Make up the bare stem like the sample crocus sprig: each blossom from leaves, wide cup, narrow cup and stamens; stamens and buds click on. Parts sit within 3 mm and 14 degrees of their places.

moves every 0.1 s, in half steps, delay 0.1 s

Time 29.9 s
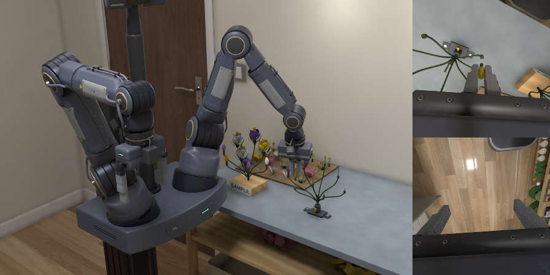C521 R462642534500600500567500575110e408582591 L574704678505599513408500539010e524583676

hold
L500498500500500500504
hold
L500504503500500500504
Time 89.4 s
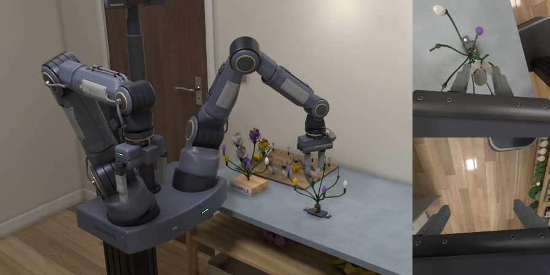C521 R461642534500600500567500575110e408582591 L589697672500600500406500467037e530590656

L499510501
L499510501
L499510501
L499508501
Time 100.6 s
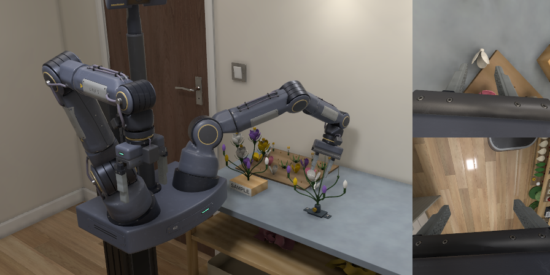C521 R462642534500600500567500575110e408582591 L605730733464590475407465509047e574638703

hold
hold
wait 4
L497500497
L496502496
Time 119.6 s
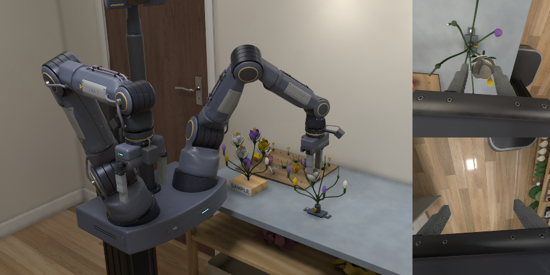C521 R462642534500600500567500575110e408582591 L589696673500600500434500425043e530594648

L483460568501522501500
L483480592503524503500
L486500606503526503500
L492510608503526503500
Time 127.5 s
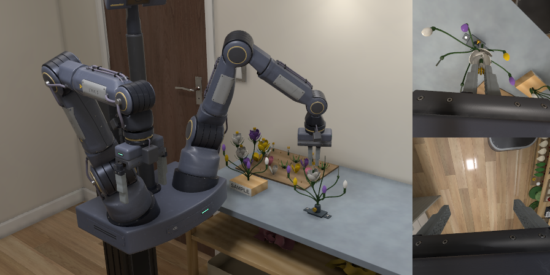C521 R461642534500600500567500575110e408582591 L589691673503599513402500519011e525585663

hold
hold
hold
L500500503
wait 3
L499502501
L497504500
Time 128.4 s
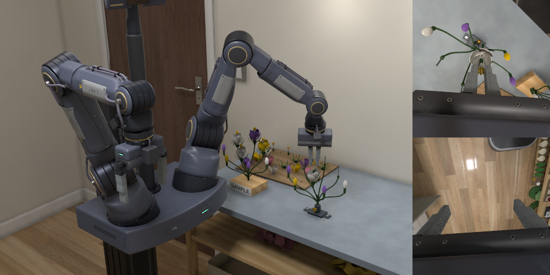C521 R461642534500600500567500575110e408582591 L589691673503599513402500519011e525585663

L497504500
L497504500
L497506500
L497506500
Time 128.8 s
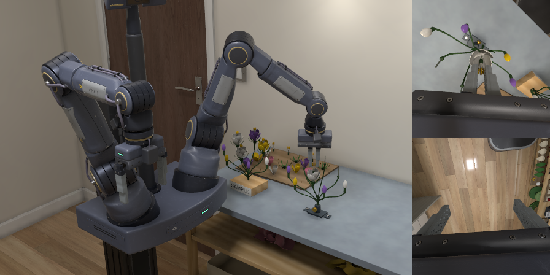C521 R461642534500600500567500575110e408582591 L589692673503599513402500519011e525586662

L499508501
L499512501
L499516501
L499518501
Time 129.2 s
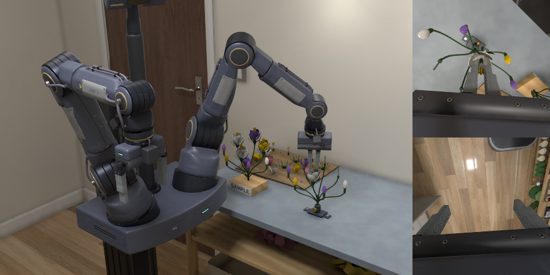C521 R461642534500600500567500575110e408582591 L589694673503599513402500519011e527587661

L497514503
L497512503
L497506503
L499498504
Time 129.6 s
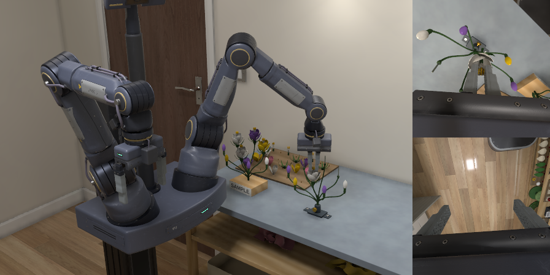C521 R461642534500600500567500575110e408582591 L589695672503599513402501519011e527587661

hold
hold
hold
hold
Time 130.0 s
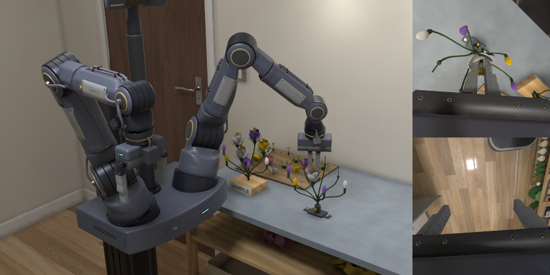C521 R462642534500600500567500575110e408582591 L589695673503599513402500519011e527587662

L499496501
hold
hold
L499498501
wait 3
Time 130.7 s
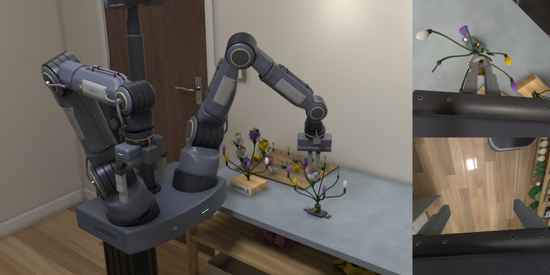C521 R461642534500600500567500575110e407582591 L589695673503599513402500519011e527587661

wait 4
L499498501500500500540
L499498501500500500540
L499498501500500500540
L499498501500500500540
L499500501500500500538
L499500501
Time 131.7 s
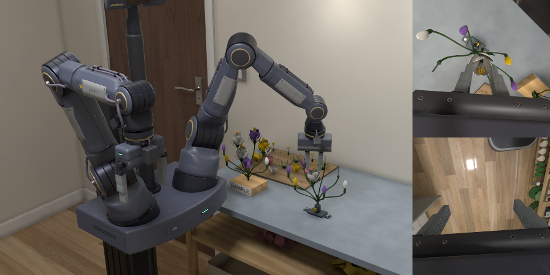C521 R461642534500600500567500575110e408582591 L589695673503599513402500519036e527587661

hold
hold
hold
L499488501
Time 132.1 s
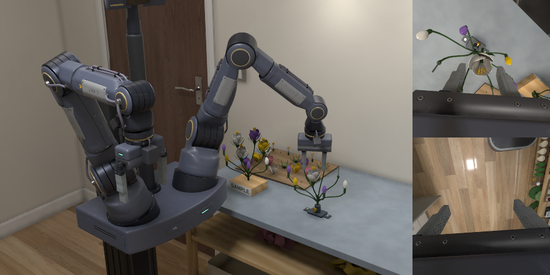C521 R461642534500600500567500575110e408582591 L589695673503599513402500519053e527587661

L497472503
L489468522
L475474550497498500500
L476490575497496500500
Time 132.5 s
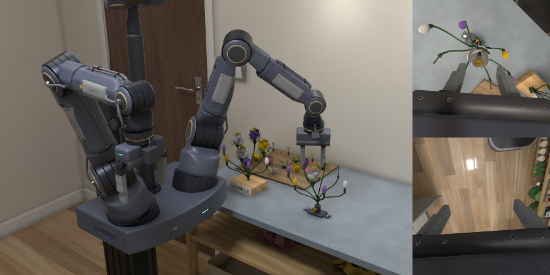C521 R461642534500600500567500575110e408582591 L587690676503599513402500519053e524585664

L493508593497496500500
L510520600496496502500
L519524599
L527526599497496500500
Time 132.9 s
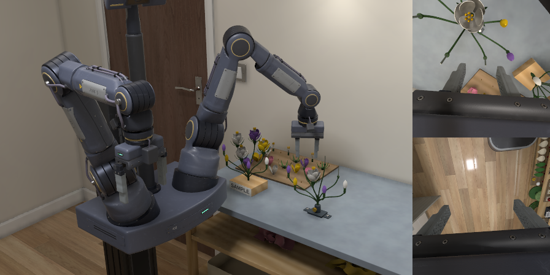C521 R461642534500600500567500575110e408582591 L587692696502600510401500516053e526583676

L531528594497496500500
L534532594497496500500
L535534596497496500500
L535532593497496500500
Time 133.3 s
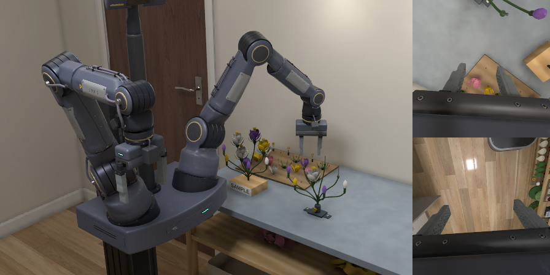C521 R462642534500600500567500575110e408582591 L594699716501600508401500513053e539590682

L537534591496496499500
L539536591
L539536591497496500500
L538536587496496499500
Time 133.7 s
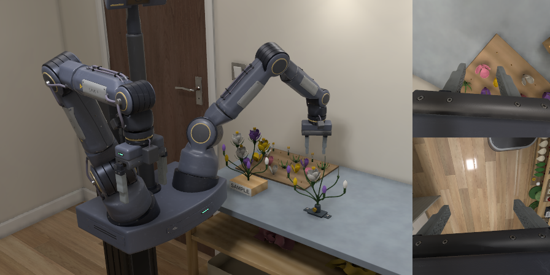C521 R462642534500600500567500575110e408582591 L603707736500600505401499511053e554601690

L538540590496496499500
L538538587
L536542588499496499500
L533542580496496499500
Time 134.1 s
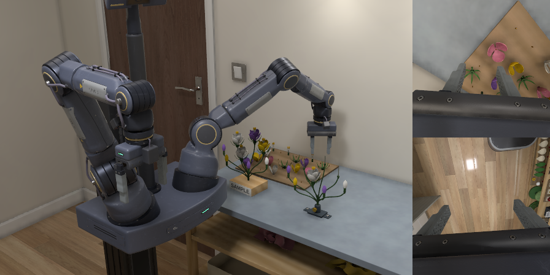C521 R462642534500600500567500575110e408582591 L612716755500600502400499509053e565617702

L528542571496496499500
L517538550
L507532522
L500520506
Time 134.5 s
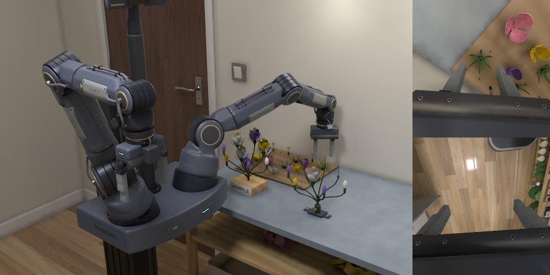C521 R462642534500600500567500575110e408582591 L617726769499600499400500506053e569635715

hold
hold
hold
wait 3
L497496497
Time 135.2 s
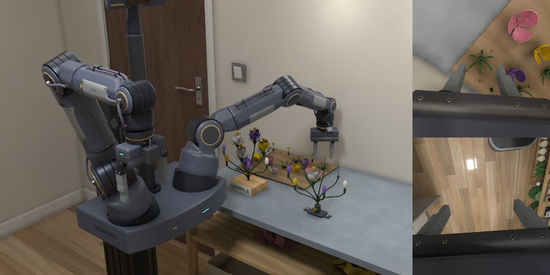C521 R462642534500600500567500575110e408582591 L617728769500600500400500506053e570637715

hold
hold
L497502500
L497518500
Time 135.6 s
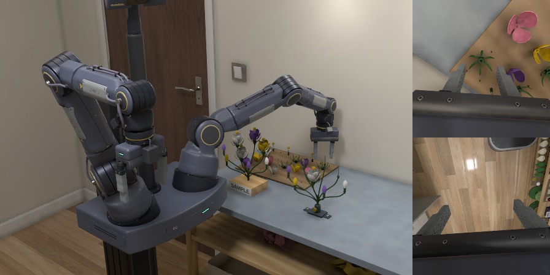C521 R462642534500600500567500575110e408582591 L617727768500600500400500506053e570636715

L499534501500498500500
L499538501
L497532500
L497524500
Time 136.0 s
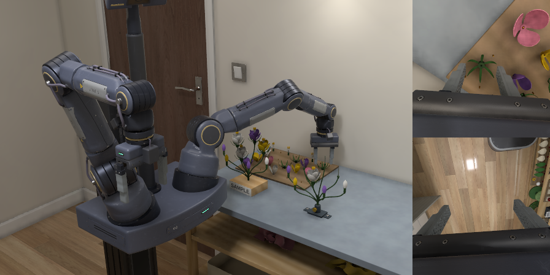C521 R462642534500600500567500575110e408582591 L618735769500600500400500506053e571641716

L497516500
L497508500
hold
hold
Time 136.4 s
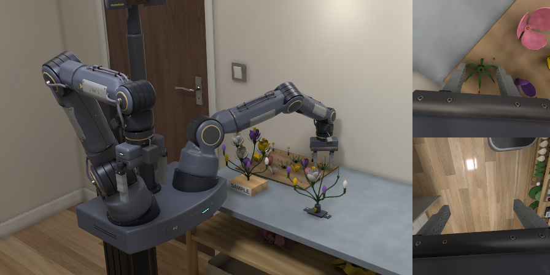C521 R462642534500600500567500575110e408582591 L617738769500600500400500506053e571643717

hold
L499498499500500500497
L499498499500500500496
hold
L497496500
L497496500500500500497
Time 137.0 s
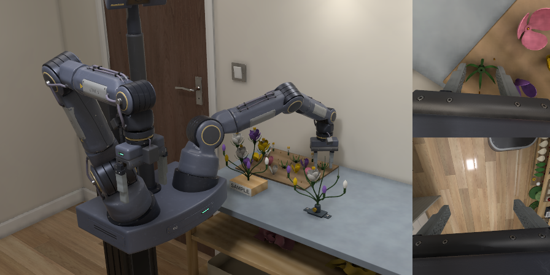C521 R462642534500600500567500575110e408582591 L618738769500600500400500506049e571644717

hold
L497498500500500500497
hold
L497498500500500500497
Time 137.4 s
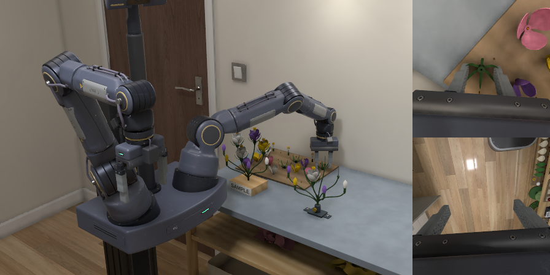C521 R462642534500600500567500575110e408582591 L617738769499600500400499506043e571643717

hold
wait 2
L497490500
L497478500500500497497
L494462486500502497496
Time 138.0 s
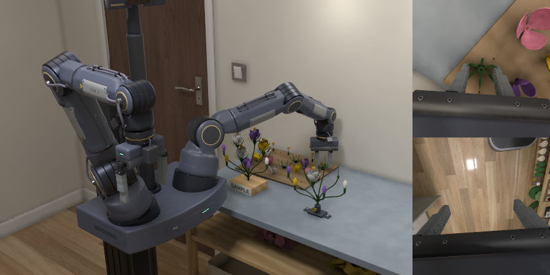C521 R462642534500600500567500575110e408582591 L617738769499600500400499506040e571643717

L481452461500502500508e498442460
L471444439501504501500
L466442427500504500508
L464440423499504501500
